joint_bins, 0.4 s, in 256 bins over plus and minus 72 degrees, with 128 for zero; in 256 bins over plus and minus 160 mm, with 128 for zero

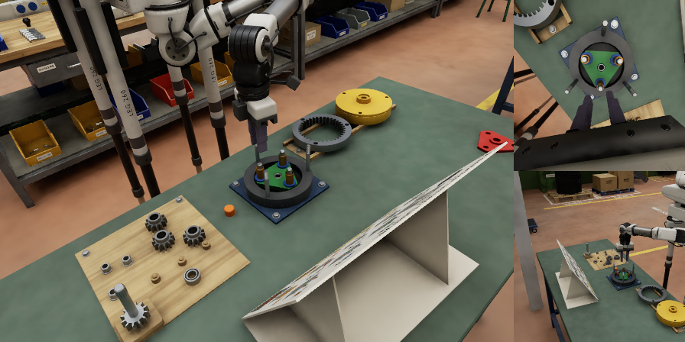R joints -61 109 84 128 72 83 38, 610 -37 140, 0 1 -100, 97 -25 0, 26. Torso joints 650. Base. Camera 1132 -438 591, -62 46 -63, 64 76 -8

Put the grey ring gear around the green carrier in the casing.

105 123 123 132 130 133 154 196 128 128 128 128
